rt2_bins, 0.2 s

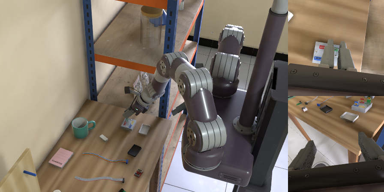R 208 -196 850, 65 67 -36, 72 -69 1, 94. L 450 -144 854, 57 1 -82, 0 -100 -1, 14. Camera 19 1030 2032, 22 -73 -65, -95 -31 3

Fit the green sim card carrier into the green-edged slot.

0 128 128 128 128 128 128 0 128 128 128 128 128 128 232
